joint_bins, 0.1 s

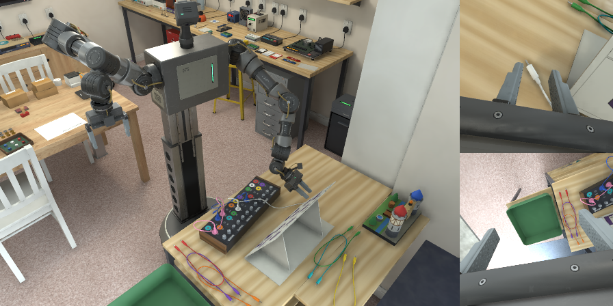R joints -4 135 8 109 -74 42 121, 372 -512 1387, 0 0 -100, 0 100 0, 110. L joints 63 17 -128 66 -24 -61 -19, 639 281 853, 73 36 -57, 44 -90 0, 36. Torso joints 927. Base. Camera 1447 -766 2115, -64 46 -62, 59 81 -2

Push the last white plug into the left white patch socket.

128 128 128 128 128 128 128 255 125 124 125 116 133 135 126 84 128 128 128 128
